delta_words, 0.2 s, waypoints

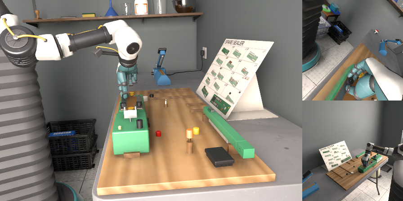R -110 223 904, 1 100 0, -23 0 97, 17, tips 15 30 125, 24 62 126, 6 62 126, -10 40 66, -21 39 60. Base. Camera 315, -1 27 96, 100 5 0

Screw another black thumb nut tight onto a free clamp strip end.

R away 2 ccw 12 tipleft 1 close 17t500506499i500495499m500494499l499500499 B499500500
